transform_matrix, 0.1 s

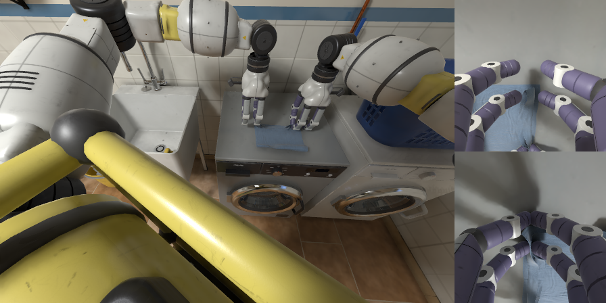R 840 59 879, 0 0 -100, -86 -50 0, 0, tips 29 -8 235, 29 10 235, -29 13 235, -29 -12 235. L 712 283 907, -2 -1 -100, 87 50 -2, 33, tips 29 29 233, 29 -29 233, -29 -27 233, -29 27 233. Camera 134 42 1401, 52 34 -78, 55 -84 0
right matrix: 0.505 -0.863 0.002 0.840 -0.863 -0.505 0.002 0.059 0.000 -0.003 -1.000 0.879; gripper: 0.000; thumb: 0.029 -0.008 0.235; index: 0.029 0.010 0.235; middle: -0.029 0.013 0.235; ring: -0.029 -0.012 0.235
left matrix: -0.500 0.866 -0.017 0.712 0.866 0.500 -0.006 0.283 0.003 -0.017 -1.000 0.907; gripper: 0.033; thumb: 0.029 0.029 0.233; index: 0.029 -0.029 0.233; middle: -0.029 -0.027 0.233; ring: -0.029 0.027 0.233

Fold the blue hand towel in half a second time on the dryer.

right matrix: 0.505 -0.863 0.003 0.840 -0.863 -0.505 0.001 0.059 0.001 -0.003 -1.000 0.879; thumb: 0.029 0.017 0.221; index: 0.029 -0.027 0.215; middle: -0.029 -0.026 0.215; ring: -0.029 0.028 0.214
left matrix: -0.500 0.866 -0.008 0.713 0.866 0.500 -0.009 0.283 -0.004 -0.011 -1.000 0.895; gripper: 0.037; thumb: 0.029 0.032 0.234; index: 0.029 -0.032 0.235; middle: -0.029 -0.032 0.235; ring: -0.029 0.032 0.235
